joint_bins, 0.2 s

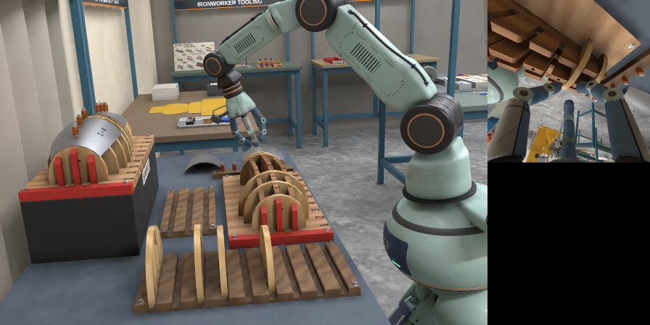R joints 39 32 80 -7 78 53, 349 -354 157, -35 1 -94, 1 -100 -1, 28, tips 0 -22 147, 19 12 146, -19 12 146. Torso joints 262. Base. Camera 489 1104 517, -7 -96 -28, -100 9 -5

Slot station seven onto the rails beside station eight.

110 109 154 123 118 123 54 128 128 128 128 128 128 128 128 128 128 128 128 128
